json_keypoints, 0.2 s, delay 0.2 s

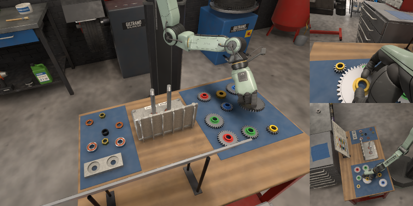R 441 507 88, -1 41 -91, 100 1 -1, 13, tips 22 33 130, 23 77 131, 8 54 76, -14 51 68. Base. Camera 1082 242 666, -68 -20 -70, -23 97 -6
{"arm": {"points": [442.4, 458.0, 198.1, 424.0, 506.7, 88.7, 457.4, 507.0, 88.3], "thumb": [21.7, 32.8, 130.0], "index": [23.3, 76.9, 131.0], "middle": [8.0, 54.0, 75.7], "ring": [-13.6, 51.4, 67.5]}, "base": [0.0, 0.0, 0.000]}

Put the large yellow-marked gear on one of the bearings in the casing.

{"arm": {"points": [466.3, 373.0, 251.1, 454.1, 421.5, 141.6, 474.1, 421.7, 141.3], "thumb": [23.6, 50.8, 121.0], "index": [26.3, 59.8, 121.8], "middle": [8.1, 53.2, 76.2], "ring": [-13.6, 50.5, 68.0]}}
